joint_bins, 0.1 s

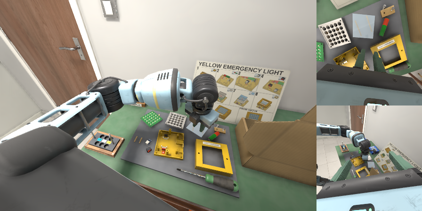R joints 81 57 -14 126 -71 72 -20, 375 -185 1350, 41 84 -35, 88 -25 41, 110. L joints 95 20 -79 96 -109 91 49, 504 41 1010, 20 -8 -98, -40 -92 -1, 24. Torso joints 485. Base. Camera 131 39 1416, 67 35 -66, 46 -89 0

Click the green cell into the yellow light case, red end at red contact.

128 128 128 128 128 128 128 255 127 114 126 102 132 126 114 56 128 128 128 128
